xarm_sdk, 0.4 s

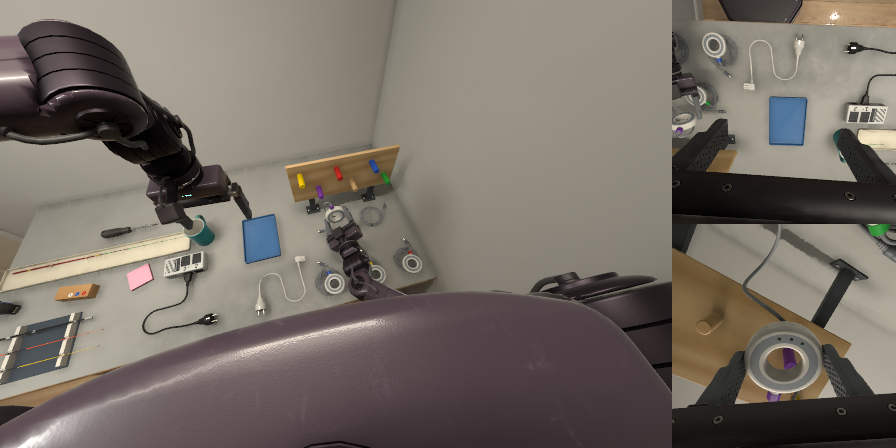R 538 -103 951, 99 9 -14, -15 82 -55, 74. L 408 176 1243, 0 0 -100, 0 100 0, 110. Camera 120 -13 1639, 49 -10 -87, -21 -98 0
right.set_servo_cartesian([538.5, -103.0, 951.0, -104.1, 55.7, -96.5])
right.set_gripper_position(574)
left.set_servo_cartesian([408.1, 175.8, 1243.1, -180.0, -0.1, 180.0])
left.set_gripper_position(850)

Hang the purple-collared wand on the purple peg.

right.set_servo_cartesian([560.6, -86.3, 955.4, -92.2, 50.4, -85.0])
right.set_gripper_position(498)
left.set_servo_cartesian([408.2, 176.2, 1243.0, -179.9, -0.1, 180.1])
